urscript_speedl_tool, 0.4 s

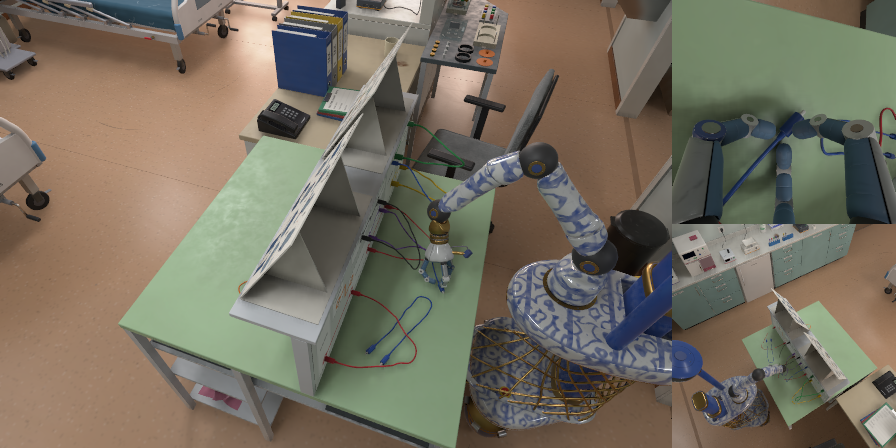R 341 1178 765, 7 84 -54, -80 -28 -53, 22, tips 0 -19 132, 16 9 132, -17 10 132. Base. Camera 1185, 0 75 66, 100 0 0

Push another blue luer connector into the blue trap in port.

speedl(in_tool([0.002, 0.001, -0.003, 0.00, 0.00, 0.00]), a=5)
rq_move(235)
set_thumb([0.000, 0.015, 0.000])
set_index([-0.011, -0.005, 0.000])
set_middle([0.015, -0.008, 0.000])
set_base([0.000, 0.000, 0.000])
